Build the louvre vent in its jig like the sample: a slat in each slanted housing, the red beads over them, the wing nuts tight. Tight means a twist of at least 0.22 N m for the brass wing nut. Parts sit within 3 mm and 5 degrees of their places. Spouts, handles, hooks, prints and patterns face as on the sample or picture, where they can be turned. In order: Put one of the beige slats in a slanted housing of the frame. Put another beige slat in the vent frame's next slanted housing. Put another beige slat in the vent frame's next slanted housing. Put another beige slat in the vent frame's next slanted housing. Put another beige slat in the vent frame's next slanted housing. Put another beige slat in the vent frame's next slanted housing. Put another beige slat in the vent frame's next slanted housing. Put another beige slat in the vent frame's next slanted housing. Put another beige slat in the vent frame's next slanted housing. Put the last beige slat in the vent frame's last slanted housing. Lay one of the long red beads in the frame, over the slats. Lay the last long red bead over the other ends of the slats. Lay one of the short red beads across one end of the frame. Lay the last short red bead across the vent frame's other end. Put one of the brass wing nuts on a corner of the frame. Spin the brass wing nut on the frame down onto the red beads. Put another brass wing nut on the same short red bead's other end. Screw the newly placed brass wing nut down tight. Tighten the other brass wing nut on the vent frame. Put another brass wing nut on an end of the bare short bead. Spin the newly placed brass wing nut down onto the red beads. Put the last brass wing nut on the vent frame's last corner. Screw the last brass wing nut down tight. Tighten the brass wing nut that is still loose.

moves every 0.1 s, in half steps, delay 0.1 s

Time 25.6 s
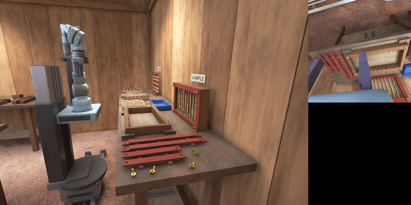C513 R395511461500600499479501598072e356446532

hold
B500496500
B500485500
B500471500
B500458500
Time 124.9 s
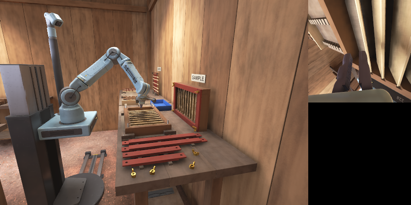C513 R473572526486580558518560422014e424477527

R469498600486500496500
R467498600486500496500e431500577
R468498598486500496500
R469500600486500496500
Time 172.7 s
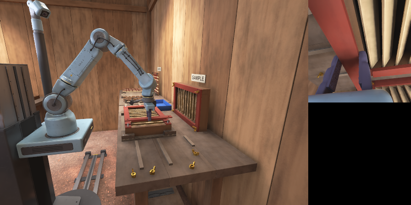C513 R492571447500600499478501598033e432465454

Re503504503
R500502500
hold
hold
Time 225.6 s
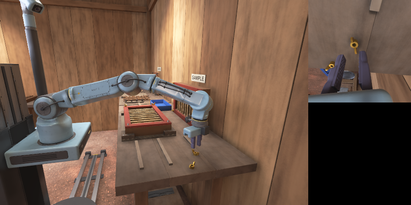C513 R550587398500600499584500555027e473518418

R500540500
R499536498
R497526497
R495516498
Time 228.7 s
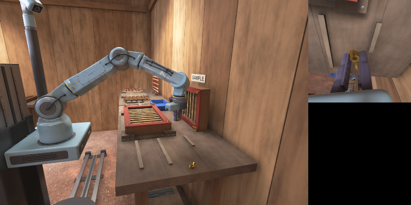C513 R532568434500600500584500554016e456489445

R465512576
R473514558
R481516538
R488510521
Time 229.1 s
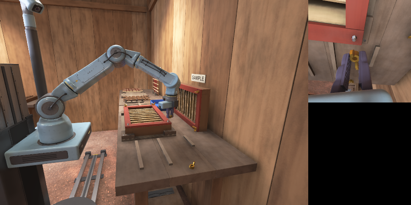C513 R524570450500600500584500554016e450485455

R496504508
R499500503
hold
hold
R500508500
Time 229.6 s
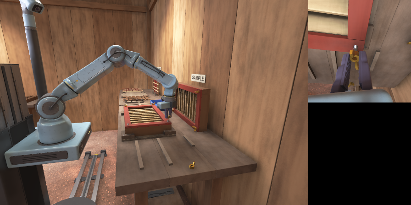C513 R523571453500600500584500554016e449485457

R500518500
R499520498
R499516498
R500512500
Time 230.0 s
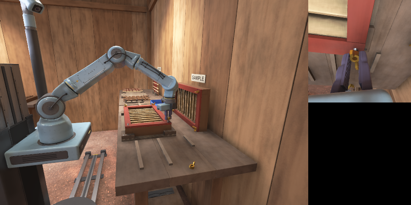C513 R523574453500600500584500554016e450486457

R502510499500508500500
R501506497500542500500
R502504495500580500500
R502504493500596500500
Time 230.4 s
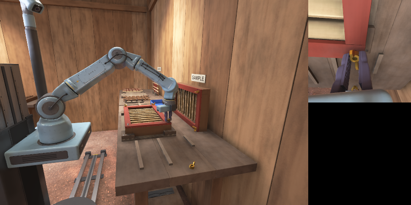C513 R523576453500600500590500543016e450488458

R500504494500596500500
R500502494500580500500
R501502496500560500500
R501502497500532500500
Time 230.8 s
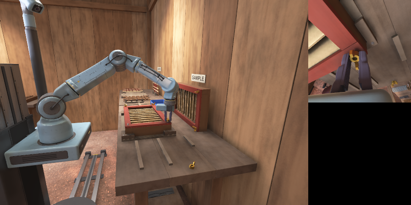C513 R523576452500600500597500478016e449491464

hold
hold
R503502501500500500528
R503500501500498500500
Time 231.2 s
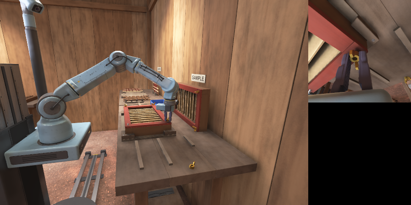C513 R523576451500600500593500465016e449492465

R504496501
R505490496
R503486490
R497488486
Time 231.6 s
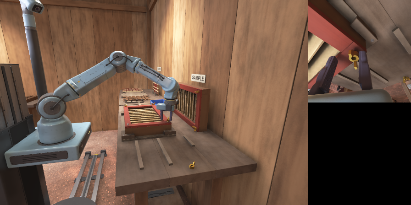C513 R523575451500600500594500465044e450492465

R484492484500496500500
R471498484500490500500
R463500496500488500500
R465500510498488501500
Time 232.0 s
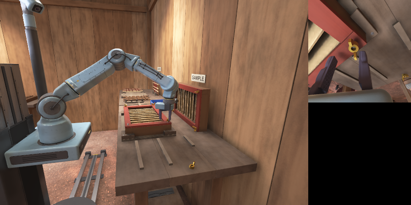C513 R519574448500600500595500470044e446487464

R472500524498490501500
R481500532500490500500
R497500535500488500500
R512502534501488502500
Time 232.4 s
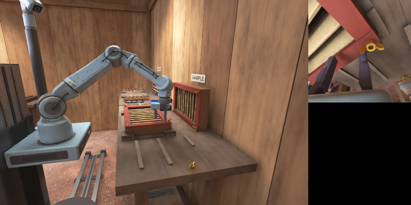C513 R515574452500600500597500476044e443485466

R525502530501488502500
R533500516500490500500
R535500498500490500500
R535500486502488499500
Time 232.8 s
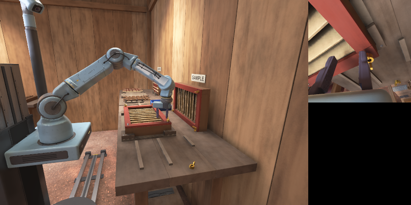C513 R519574457499600499599500485044e445488467

R527500474502488499500
R513500464500490500500
R497502461499490498500
R485502463499488498500
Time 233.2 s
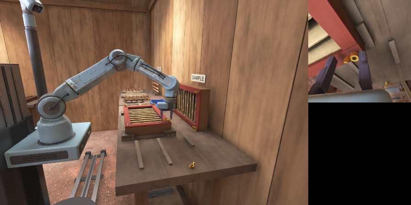C513 R524574453499600500600501493044e450490462

R472500474500488500500
R466500488500490500500
R463500504498490501500
R465500516498488501500
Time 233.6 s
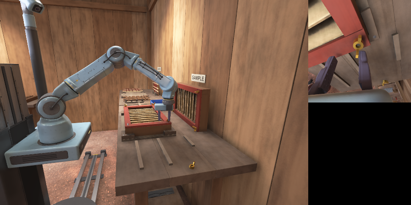C513 R519574447500600500600500502044e448485460

R478500529500488500500
R491500535501490502500
R503500535501490502500
R518500534500488500500
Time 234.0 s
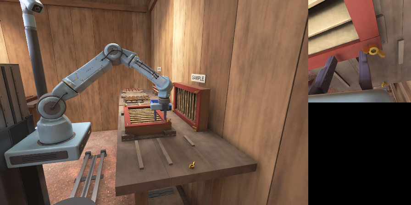C513 R515574452500600500599500510044e444483462

R531500521500488500500
R536502507500488500500
R535502492500490500500
R533500478500490500500
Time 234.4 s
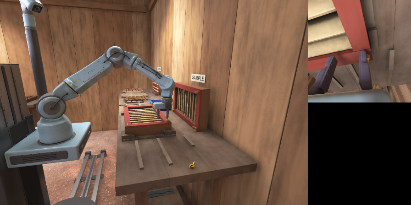C513 R520574457499600500598501519044e447487462

R521500468500488500500
R508500461499488498500
R492500463499490498500e497488486
R478500467500490500500e490480489
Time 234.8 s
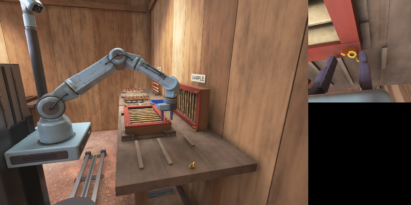C513 R524574451500600499596501527044e451488458

R467500484500488500500e484476495
R464500493500488500500
R463500510500490500500
R472500522500490500500
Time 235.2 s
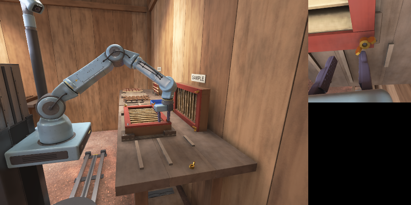C513 R517574447500600500593500536044e446482457

R484500533501488502500
R496500537501488502500
R512500536500488500500
R526500527500490500500
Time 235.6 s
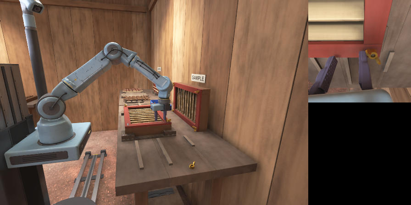C513 R515574453500600500590500543044e445482459

R534502514500490500500
R536502500500488500500
R535500484500488500500
R526500472500490500500
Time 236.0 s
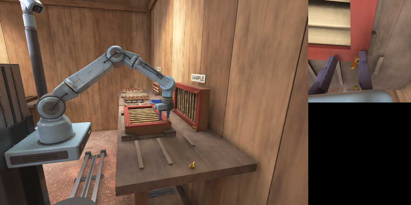C513 R521574456500600500586501550044e448486459

R513500464499490498500
R500500462499488498500
R485500467500488500500
R475500475500490500500
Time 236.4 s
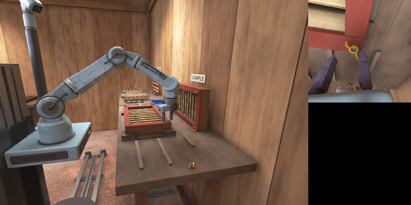C513 R524574450500600499582500558044e451487455

R466500486500490500500
R462500500500490500500
R468500517500490500500
R476500529501488502500
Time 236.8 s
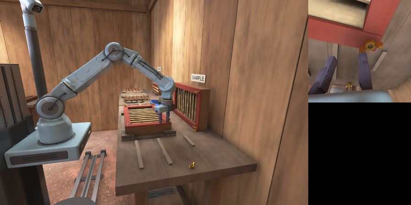C513 R518574447500600500577500564044e448482453

R490500537501488502500
R505502539500488500500
R520502529500488500500
R531502521500490500500
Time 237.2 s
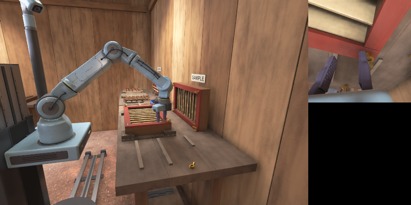C513 R515574453500600500571500570044e446481455

R537500509500490500500
R536500494500488500500
R530500477500488500500
R523500469500490500500
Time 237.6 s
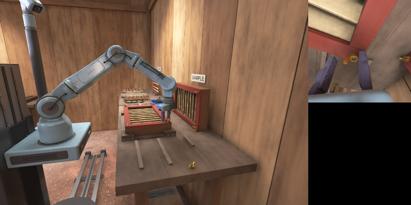C513 R522575455500600499565501576044e450486455

R511502469500492500500
R501502478500494500500
R498500488
hold
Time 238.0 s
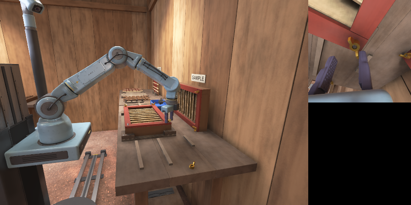C513 R525575450499600500560501580044e452487451

hold
hold
R502488499
R502474499500498500500
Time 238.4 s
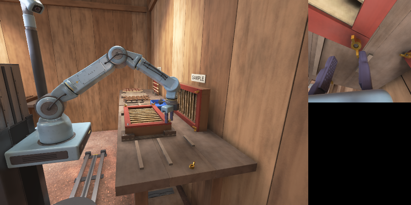C513 R525575449499600499559501580044e452487451

R504458492500494500500
R506452479500488500496
R508468455500474500500
R509492434500462500494
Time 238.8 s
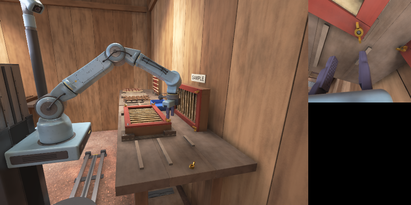C513 R526566446500600499553501585040e451484448

R514508417500454500500
R516508404500448500496
R516508397500444500500
R516510399500444500496
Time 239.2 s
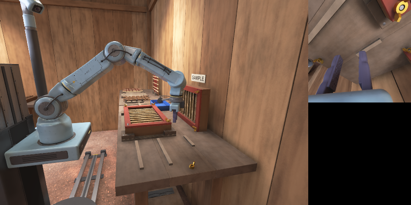C513 R529567427500600499520501598033e454483436

R515510402500446500500
R515510402502446499500
R515514402501444497500
R516522404499446498497
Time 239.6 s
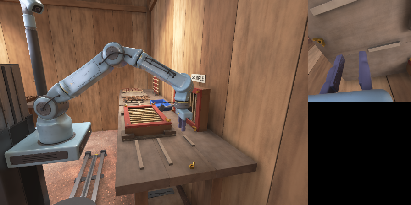C513 R532569405500600500479500598029e457486420

R515538408500448500500
R513548415500454500500
R510552423500458500500
R510546435500464500500
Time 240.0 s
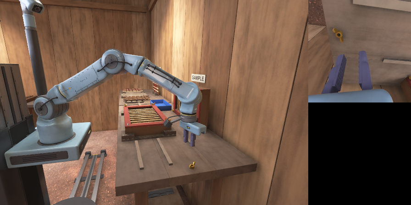C513 R535579383500600499441500581026e462497403

R507534453499474498500
R505522471499484498500
R502508489500492500500
R501502497
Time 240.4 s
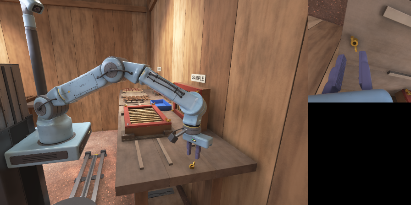C513 R536584376500600499430501572026e463502398

hold
hold
R500508500
R500518500
R499532503
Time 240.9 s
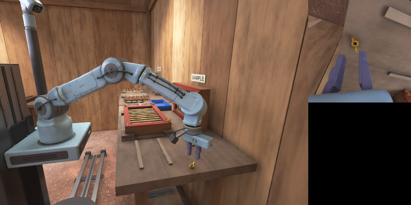C513 R536585376500600499430501572026e464503397

R499540503500498500500
R500540500
R501536497
R503526497
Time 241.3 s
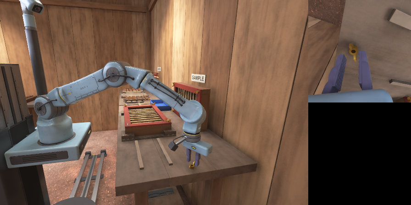C513 R536592376500600500429500571026e465507397

R505516496
R503508497
hold
hold
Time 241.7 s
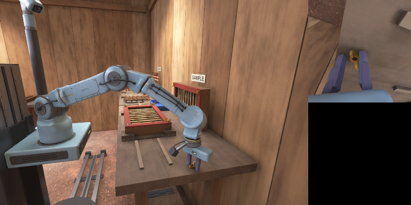C513 R537597376500600500430500571026e466510396

R500500500500500500474
hold
hold
hold
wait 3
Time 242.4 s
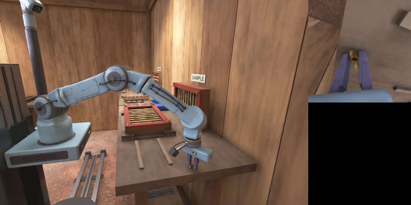C513 R537597376500600500430500571016e466510396

hold
R500498500
R500486500
R498468501
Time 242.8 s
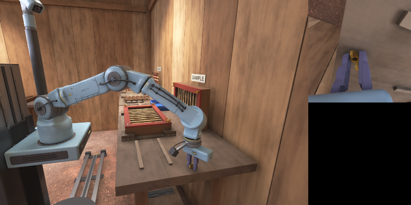C513 R537596376500600500430500571016e466510396

R486446513
R467432528e471424527
R446436546
R430450560
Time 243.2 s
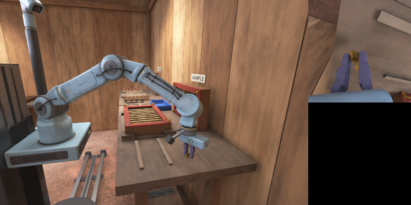C513 R532584380501600499430501571016e463500399

R423456566
R422454569
R421456567
R420458570
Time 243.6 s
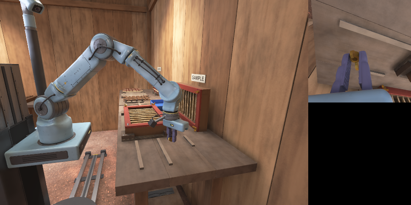C513 R516575394501600499429501571016e451480407

R420466570
R421476571
R417486573
R417494573500500500500
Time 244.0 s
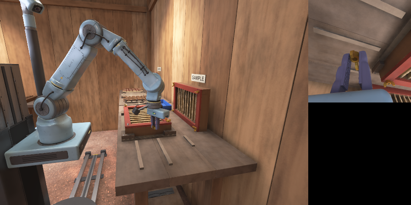C513 R498568410501600499429501571016e437466416

R417500573
R415500573
R416502571
R420502570
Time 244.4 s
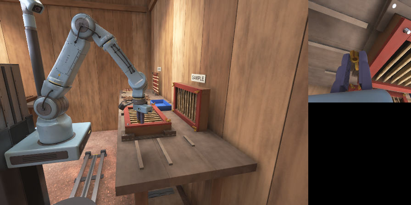C513 R480568426501600499429501571016e426457423

R430508562
R440514552
R455516536
R472512524
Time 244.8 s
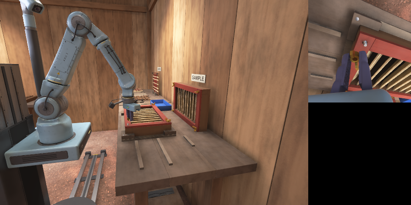C513 R465570439501600500429501571016e418453429

R487506511
hold
R500500500
hold
R502502499
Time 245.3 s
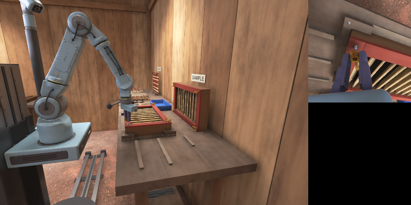C513 R463571441501600500429501571016e417453431

R502510499
R501516502
R501518502
R500516500
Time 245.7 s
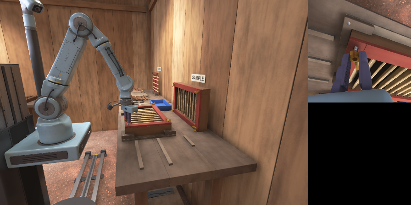C513 R463573441501600500429501571016e419454431

R499514498
R500512500500508500500
R503508501500542500500
R505504502500578500500
